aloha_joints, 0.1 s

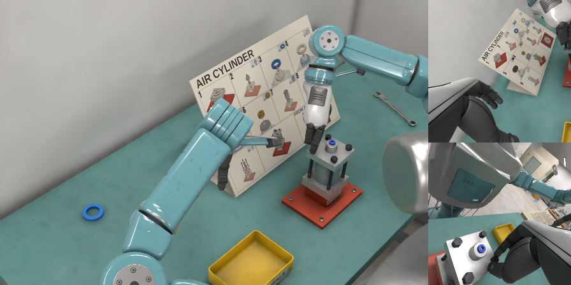R joints 118 18 -82 63 132 -99 -77, 535 -67 169, 1 -1 -100, -66 75 -1, 4, tips 16 34 123, 16 62 126, 7 45 62. L joints 129 52 -77 113 88 -87 47, 526 191 231, 0 0 -100, -96 28 0, 63, tips 15 -8 125, 21 -86 126, 4 -86 126. Torso joints 150. Base. Camera -159 618 1005, 64 -39 -66, -52 -85 0
[2.249, 0.907, -1.341, 1.979, 1.536, -1.520, 0.828, 0.66, 0.015, -0.008, 0.125, 0.021, -0.086, 0.126, 0.004, -0.086, 0.126, 2.066, 0.320, -1.440, 1.107, 2.305, -1.732, -1.344, 0.05, 0.016, 0.034, 0.123, 0.016, 0.062, 0.126, 0.007, 0.045, 0.062, 0.150, 0.000, 0.000, 0.000]

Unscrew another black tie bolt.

[2.246, 0.907, -1.343, 1.978, 1.534, -1.518, 0.827, 0.66, 0.015, -0.007, 0.125, 0.021, -0.086, 0.126, 0.004, -0.085, 0.125, 2.111, 0.530, -1.498, 1.440, 2.226, -1.346, -0.815, 0.07, 0.015, 0.032, 0.123, 0.016, 0.062, 0.125, 0.007, 0.044, 0.063, 0.151, 0.000, 0.000, 0.000]
